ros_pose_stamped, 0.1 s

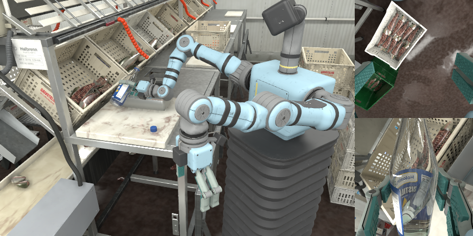R 425 -618 179, 51 -86 -4, -51 -27 -82, 64. L 552 211 214, 0 0 -100, 0 100 0, 120. Camera 838 664 708, -42 -77 -48, -87 49 -3
right_pose: {position: {x: 0.4249, y: -0.6184, z: 0.1790}, orientation: {x: 0.389, y: -0.605, z: 0.694, w: 0.025}}
right_gripper: {position: 0.0640}
left_pose: {position: {x: 0.5523, y: 0.2107, z: 0.2140}, orientation: {x: 0.000, y: -1.000, z: -0.001, w: 0.001}}
left_gripper: {position: 0.1200}

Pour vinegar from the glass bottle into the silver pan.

right_pose: {position: {x: 0.4241, y: -0.6173, z: 0.1807}, orientation: {x: 0.387, y: -0.605, z: 0.695, w: 0.023}}
right_gripper: {position: 0.0541}
left_pose: {position: {x: 0.5514, y: 0.2117, z: 0.2142}, orientation: {x: 0.000, y: -1.000, z: 0.000, w: 0.001}}
